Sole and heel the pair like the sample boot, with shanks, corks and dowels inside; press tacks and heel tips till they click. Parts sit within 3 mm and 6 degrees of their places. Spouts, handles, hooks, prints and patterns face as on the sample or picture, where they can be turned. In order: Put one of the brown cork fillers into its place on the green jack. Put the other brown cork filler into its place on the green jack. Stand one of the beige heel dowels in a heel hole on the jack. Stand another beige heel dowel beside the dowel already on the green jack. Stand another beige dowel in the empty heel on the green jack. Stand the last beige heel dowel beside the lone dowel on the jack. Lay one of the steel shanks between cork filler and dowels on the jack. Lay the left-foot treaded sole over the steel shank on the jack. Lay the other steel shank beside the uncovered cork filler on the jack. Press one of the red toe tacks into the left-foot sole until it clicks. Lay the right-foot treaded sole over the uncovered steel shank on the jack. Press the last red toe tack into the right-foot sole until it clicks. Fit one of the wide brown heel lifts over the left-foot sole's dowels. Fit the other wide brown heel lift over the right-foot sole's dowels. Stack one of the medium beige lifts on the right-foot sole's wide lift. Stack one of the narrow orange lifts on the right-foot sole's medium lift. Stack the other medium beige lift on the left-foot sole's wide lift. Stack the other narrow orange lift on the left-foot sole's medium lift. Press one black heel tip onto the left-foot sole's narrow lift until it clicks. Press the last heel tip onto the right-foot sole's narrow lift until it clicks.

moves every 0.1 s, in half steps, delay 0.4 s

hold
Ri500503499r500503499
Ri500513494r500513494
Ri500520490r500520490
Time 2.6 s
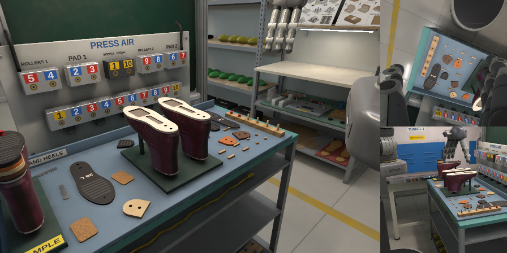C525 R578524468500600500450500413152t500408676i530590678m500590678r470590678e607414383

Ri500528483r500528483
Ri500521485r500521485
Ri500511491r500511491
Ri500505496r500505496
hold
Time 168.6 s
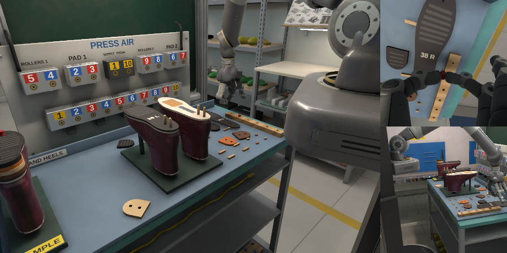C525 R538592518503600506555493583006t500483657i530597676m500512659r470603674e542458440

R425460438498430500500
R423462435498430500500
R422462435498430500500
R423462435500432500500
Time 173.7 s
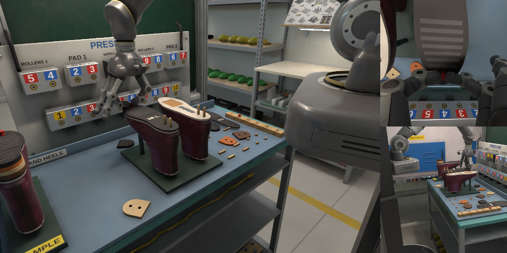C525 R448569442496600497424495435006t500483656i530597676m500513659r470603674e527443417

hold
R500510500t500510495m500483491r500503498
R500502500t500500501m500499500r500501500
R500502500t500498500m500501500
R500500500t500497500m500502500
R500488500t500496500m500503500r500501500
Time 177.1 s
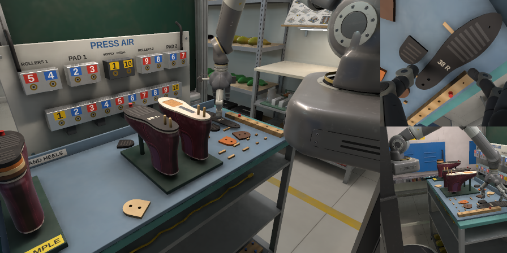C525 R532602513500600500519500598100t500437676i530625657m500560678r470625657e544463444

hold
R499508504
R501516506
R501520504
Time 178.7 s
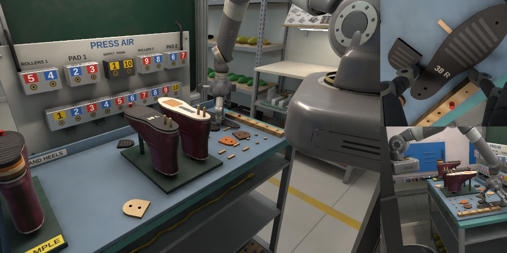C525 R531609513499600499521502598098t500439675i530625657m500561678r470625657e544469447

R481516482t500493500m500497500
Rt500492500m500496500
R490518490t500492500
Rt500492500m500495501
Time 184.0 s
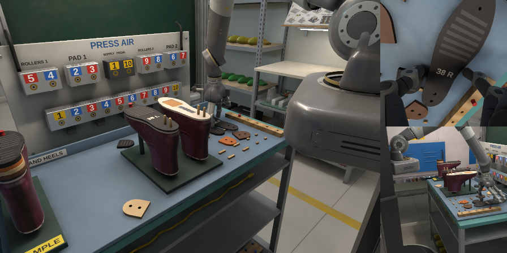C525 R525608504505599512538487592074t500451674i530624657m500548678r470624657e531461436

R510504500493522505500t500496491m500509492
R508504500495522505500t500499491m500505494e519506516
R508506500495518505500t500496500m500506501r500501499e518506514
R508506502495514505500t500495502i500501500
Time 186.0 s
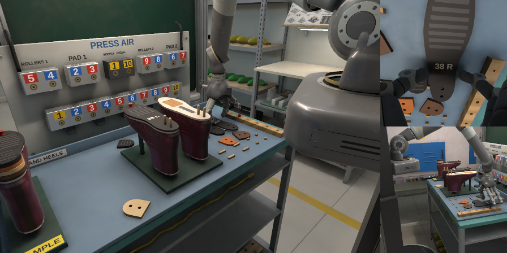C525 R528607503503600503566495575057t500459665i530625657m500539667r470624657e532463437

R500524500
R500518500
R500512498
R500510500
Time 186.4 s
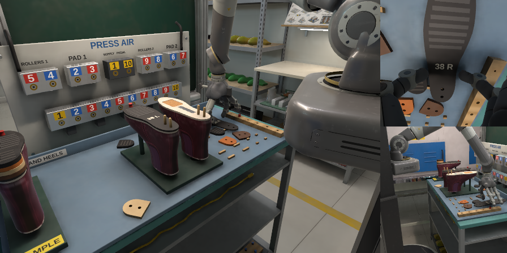C525 R528608503503600503566495575057t500459665i530625657m500539667r470624657e532464438

R502510500
Rt500505499i500499501m500493499r500498502
Ri500497503r500495504
Ri500496503m500494499r500494505
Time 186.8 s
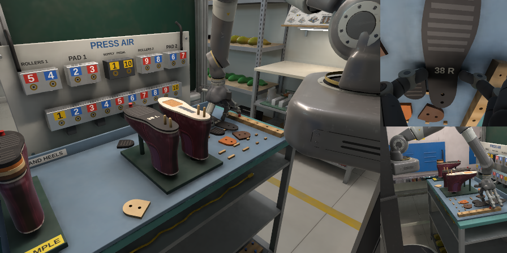C525 R528612503503600503566495575057t500459664i530625657m500539667r470624657e532466439

Ri500496503r500494505
hold
Ri500495503r500496504
hold
R500506498
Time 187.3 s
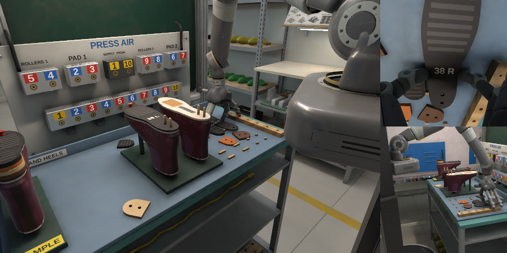C525 R528612503503600504566495575057t500459664i530622660m500539666r470621660e532466439

R500502498i500498502r500499500
hold
R502502500
R502502500498502502500r500497503
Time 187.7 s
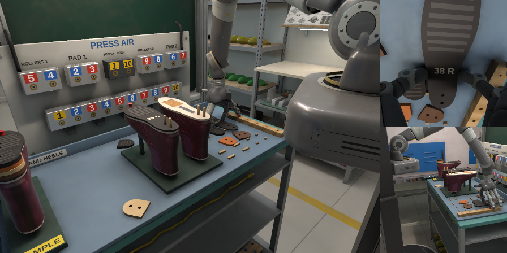C525 R528612503503600504566495575057t500458664i530618662m500538666r470620661e532466439

hold
hold
R502502498r500501499
R500500498
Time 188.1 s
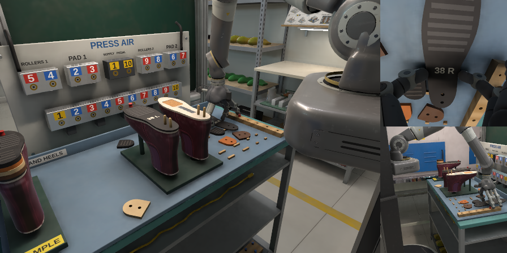C525 R528612503504600504566495575055t500459664i530617663m500538666r470619662e532466439

hold
hold
hold
R502500498500500502500
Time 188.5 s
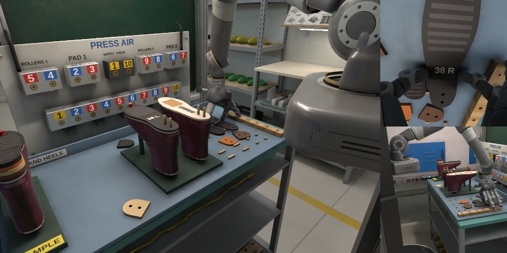C525 R528612504503600504567495574055t500459664i530617663m500538666r470618663e532466439

hold
R500500500
Ri500499501m500494498
hold
hold
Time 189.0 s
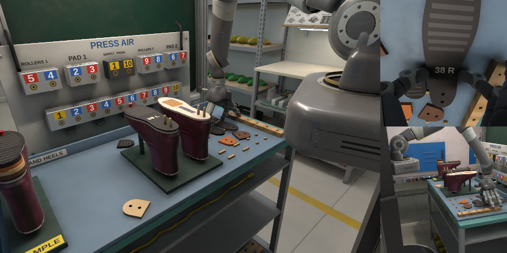C525 R528611503503600504567495574054t500461664i530617663m500537666r470618663e532466439

R500500500
Rt500503499
R500500500i500498501m500494498
Rt500504499i500497502m500493498r500501499
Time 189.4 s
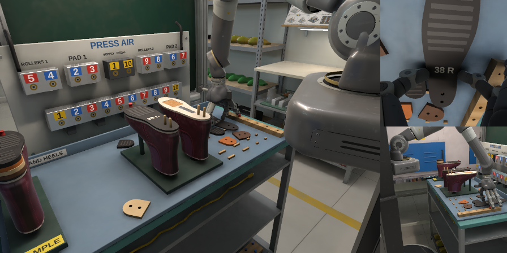C525 R528611503503600504567495574053t500461664i530616664m500537666r470617663e532465439

Rt500504499i500497502m500492498
Rt500505498i500496503m500491497r500500499
Rt500506498i500495503
Rt500507498i500495504m500490497r500500499
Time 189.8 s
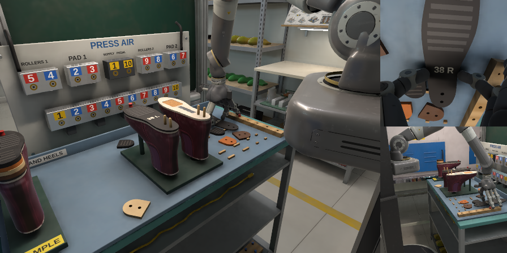C525 R528611503503600503567496574052t500461663i530615664m500536666r470617664e533465439

Rt500507497i500495504m500489496r500501500
R498500498t500508497i500494504m500488496
R498498498t500509497i500496503m500487496r500500499
R500496500m500486495r500498502
R500494500t500510497i500495503m500485495r500494504
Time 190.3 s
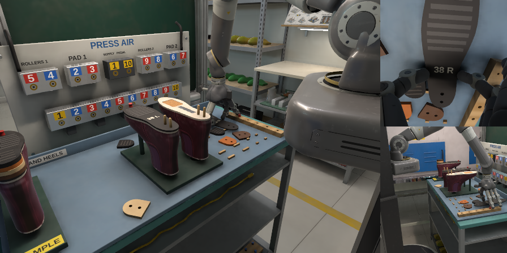C525 R528611504503600504567495574052t500461663i530613666m500536666r470614666e532465439

R500486498t500511496i500497502m500484494r500492505
R499474494i500497502m500483494r500495503
R497464487t500512496i500496502m500482494r500495503
R492454478500502500500t500512495m500482493r500494503
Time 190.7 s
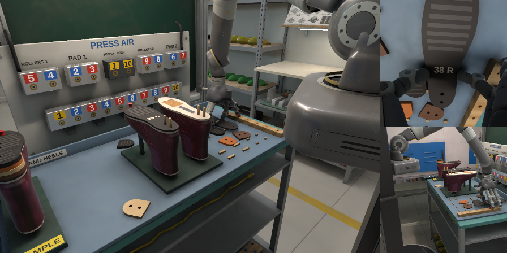C525 R528610503503600504567495574052t500461663i530611668m500536666r470614666e532465438

R483442462498504500500t500513495i500496502m500481493r500494503
R476432448498506502500i500495503m500480493r500494503
R469426434498508502500t500514495i500494503m500479492r500494503
R466426428498508500500
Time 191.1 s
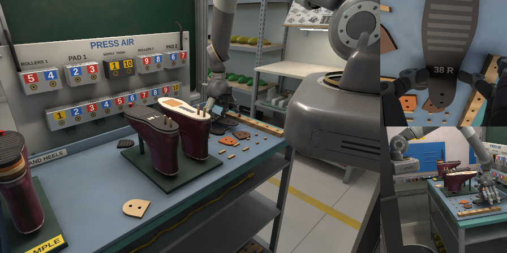C525 R528604501503600503567496574052t500461663i530606671m500536666r470606671e533461436

R464426425498506500500i500496502m500478492r500496502
R464428425498506500500i500496502r500497501
R463428423498508502500
R463430423498508502500
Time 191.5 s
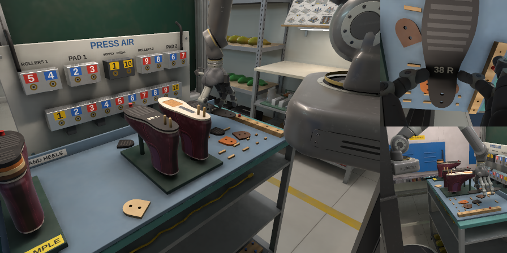C525 R522589489502600502571497571052t500461663i530600674m500536666r470599674e531447425

R461434421
R457436420498502500500
R456440417
R456446417
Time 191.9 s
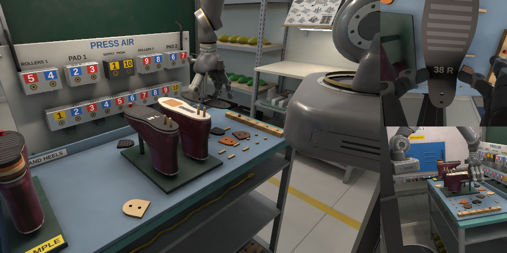C525 R514573472501600502575498567052t500461663i530596676m500536666r470595676e531433407

R455454419496498501500
R456464426
R467484440498498500500
R476502458
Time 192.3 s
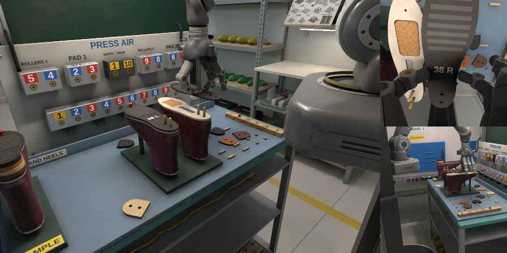C525 R505559453501600502576498565052t500461663i530596676m500536666r470595676e536423390

R486516477
R495520493
R500512498
hold
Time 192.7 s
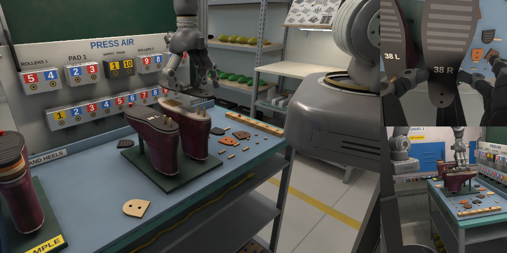C525 R497553438500600501575499566051t500461663i530595676m500536666r470595676e540418380

hold
hold
R500500502500500502500
R500504502
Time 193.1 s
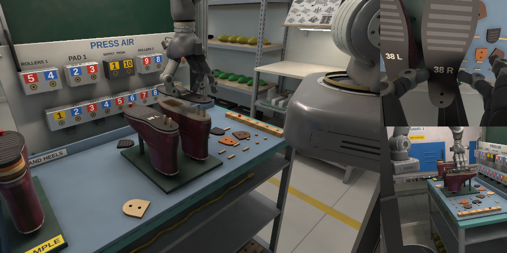C525 R495556436501600500575500566051t500461663i530595676m500536666r470595676e538419379

R500508500500498502500
R500510500
R502510500502500502500
R500510500
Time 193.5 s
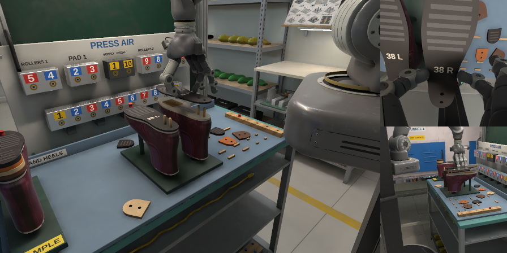C525 R495556437500600500575500566051t500461663i530595676m500536666r470595676e539419380

R500510500
R500510500
R500510500
R500510500
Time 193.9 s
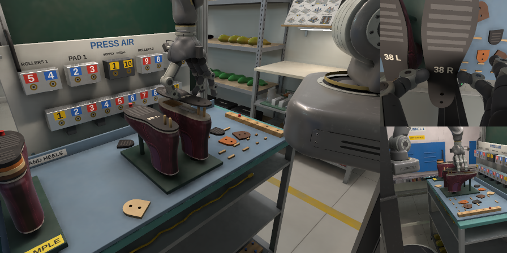C525 R495559437498600500574501567051t500461663i530595676m500536666r470595676e538419380

R500510500
R500510502
R502510502500502500500
R502510502
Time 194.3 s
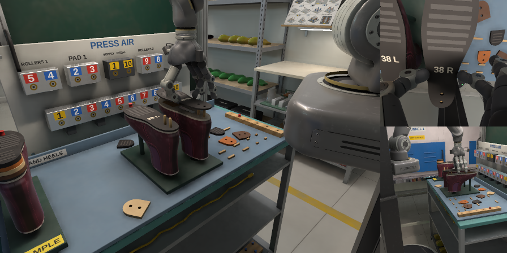C525 R495561437498600500574501567052t500461663i530595676m500536666r470595676e536420381

R500512500
R500516502
R500500502
R500496500
